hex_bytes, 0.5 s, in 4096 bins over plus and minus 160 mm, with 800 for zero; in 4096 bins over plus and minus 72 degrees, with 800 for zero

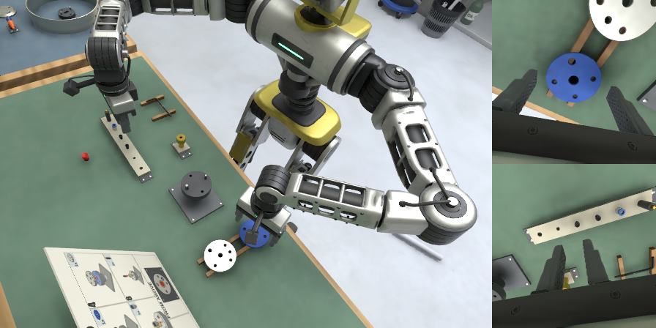R -225 634 547, 0 100 0, -54 0 84, 24. L 124 715 319, 0 100 0, -81 0 58, 92. Base. Camera 756, 11 81 58, 99 -14 0

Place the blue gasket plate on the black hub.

8298447F58097FB80BC7080080084080080080029E800800800
